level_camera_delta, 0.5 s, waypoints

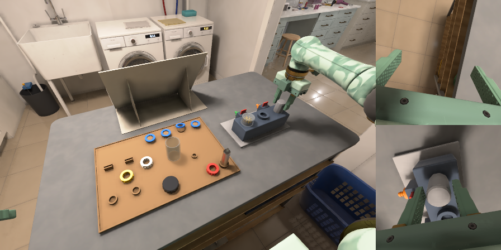R 381 411 551, 1 100 0, 44 0 -90, 43. L -493 446 117, -18 91 38, 91 0 42, 110. Base. Head -25 44. Camera 526, 0 70 72, 100 0 0

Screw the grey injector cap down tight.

R499501500499376500500 L500500500500500500500 B500500500 E501501
